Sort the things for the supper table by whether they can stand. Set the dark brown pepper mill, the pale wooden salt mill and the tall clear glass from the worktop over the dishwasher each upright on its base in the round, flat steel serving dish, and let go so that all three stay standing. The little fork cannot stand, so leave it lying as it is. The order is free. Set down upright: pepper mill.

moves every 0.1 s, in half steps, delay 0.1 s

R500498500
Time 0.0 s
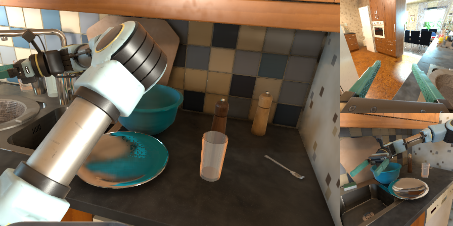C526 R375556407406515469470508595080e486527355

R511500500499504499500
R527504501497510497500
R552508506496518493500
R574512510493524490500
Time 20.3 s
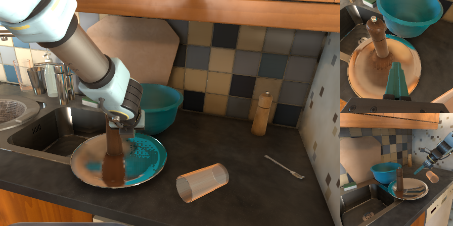C526 R477594406496573568600500507000e449489303

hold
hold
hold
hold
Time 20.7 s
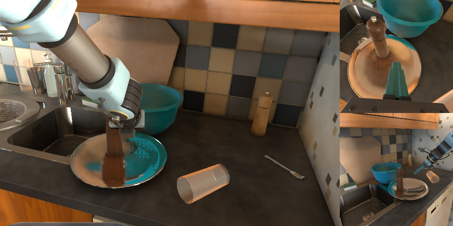C526 R477594406496573568600500507000e449489303

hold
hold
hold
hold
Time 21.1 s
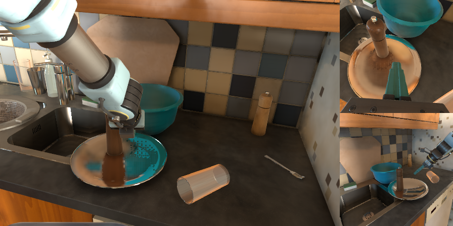C526 R477594406496573568600500507000e449489303

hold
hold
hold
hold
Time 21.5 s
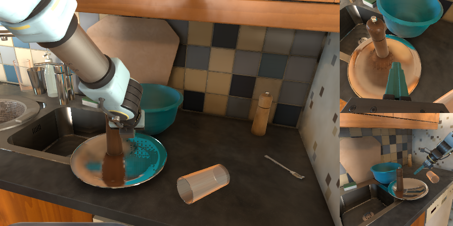C526 R477594406496573568600500507000e449489303

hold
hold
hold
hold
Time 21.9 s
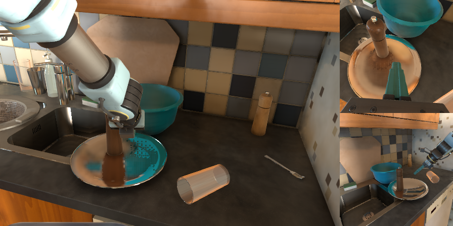C526 R477594406496573568600500507000e449489303

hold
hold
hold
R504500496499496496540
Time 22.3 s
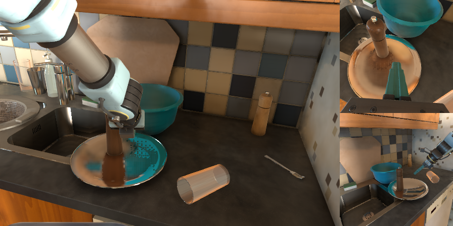C526 R477594406496573568600500507000e449489303

R508500491496490490540
R513500487493482485540
R518500484488478480540
R521502481487476476540
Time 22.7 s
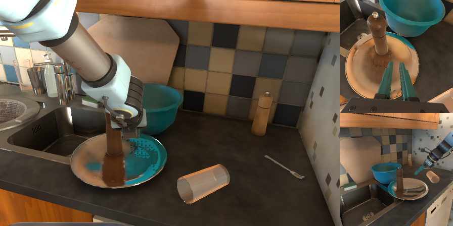C526 R479595405496576565599493514020e449489302

R521500481487474476540
R521500481487472476540
R522502480487472476533
R522502480488472475500
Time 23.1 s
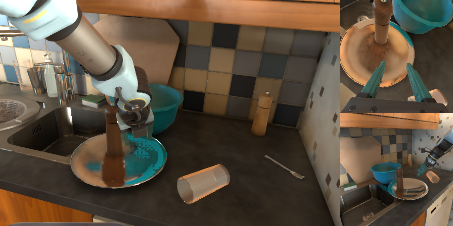C526 R483595401498582557591478534056e449489302

R522502480488474475500
R521500481487474476500
R521500481485472475500
R524502481485474475500
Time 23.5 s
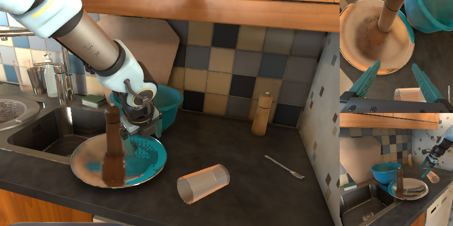C526 R488596397503587550577466554080e449489302

R524502481487474476500
R524502481488474475500
R524502481488474475500
R524502481487472476500
